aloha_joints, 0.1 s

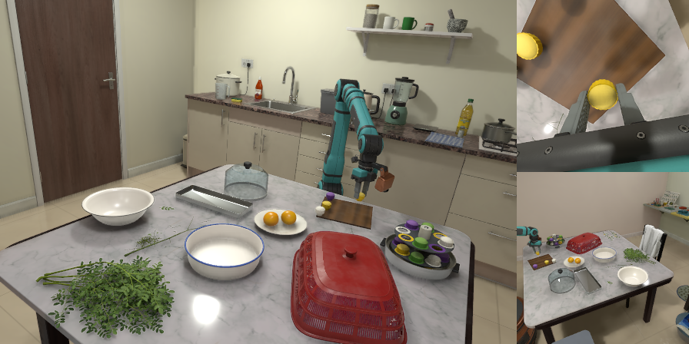R joints -35 -5 116 0 69 -34, 491 296 95, 0 0 -100, -93 37 0, 38. Base. Camera 1876 662 654, -79 -51 -34, -57 82 9
[-0.602, -0.088, 2.029, -0.002, 1.198, -0.587, 0.35, 0.000, 0.000, 0.000]

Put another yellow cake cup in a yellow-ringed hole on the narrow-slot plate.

[-0.619, 0.008, 1.870, -0.002, 1.263, -0.566, 0.33, 0.000, 0.000, 0.000]
